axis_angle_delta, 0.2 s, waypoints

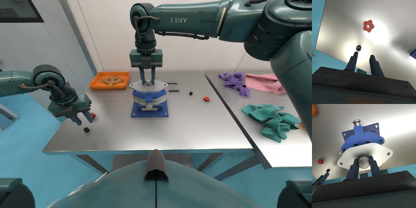R 493 33 195, 1 -1 -100, 1 -100 1, 29. L 377 306 72, 0 0 -100, 31 -95 0, 34. Base. Head 0 45. Camera 111 1 437, 71 0 -70, 0 -100 0

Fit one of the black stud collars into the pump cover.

right position: 0.0 0.0 0.2; rotation: -0.10 0.67 0.74 0.8; gripper: 0.0
left position: -0.6 1.8 -2.2; rotation: 0.12 0.01 0.99 1.8
head: -0.2 -0.4
